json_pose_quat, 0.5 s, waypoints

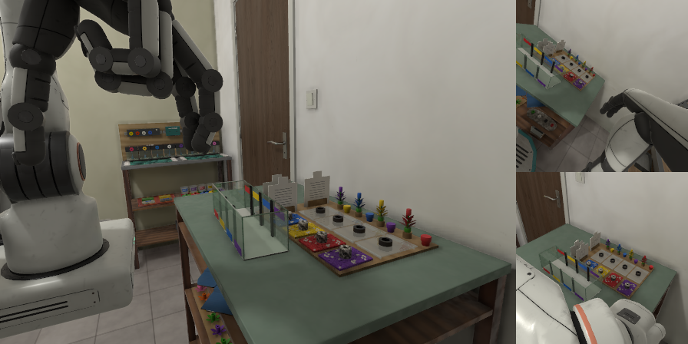R 212 -306 337, 0 -1 -100, 100 5 0, 126, tips 22 -8 176, 33 137 178, 8 141 178, -14 57 94, -30 55 85. Base. Camera 229 -618 353, 37 91 -19, 92 -38 -4
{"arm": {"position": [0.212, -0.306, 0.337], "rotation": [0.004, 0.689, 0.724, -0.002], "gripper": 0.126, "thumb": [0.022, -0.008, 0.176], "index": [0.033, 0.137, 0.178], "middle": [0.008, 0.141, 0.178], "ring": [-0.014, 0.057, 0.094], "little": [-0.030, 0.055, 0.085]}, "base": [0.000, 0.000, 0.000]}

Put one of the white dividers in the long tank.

{"arm": {"position": [0.317, -0.251, 0.315], "rotation": [0.033, 0.605, 0.796, 0.002], "gripper": 0.083, "thumb": [0.022, 0.016, 0.176], "index": [0.033, 0.114, 0.178], "middle": [0.009, 0.118, 0.178]}}
